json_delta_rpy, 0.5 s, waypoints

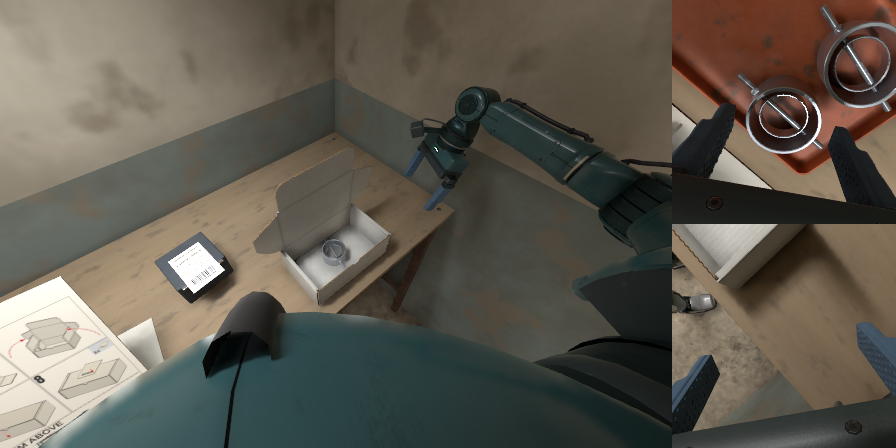R 513 -334 160, 1 31 -95, 100 -4 0, 110. L 393 630 57, -1 -2 -100, 85 -53 1, 75. Base. Camera 103 -19 613, 61 -16 -78, -25 -97 0

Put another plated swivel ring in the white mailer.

{"right": {"position": {"x": 0.0, "y": -0.1, "z": -0.1}}, "left": {"position": {"x": 0.0, "y": -0.6, "z": -26.4}, "rotation": {"roll": -0.2, "pitch": 0.0, "yaw": -0.3}, "grip": 0.65}}
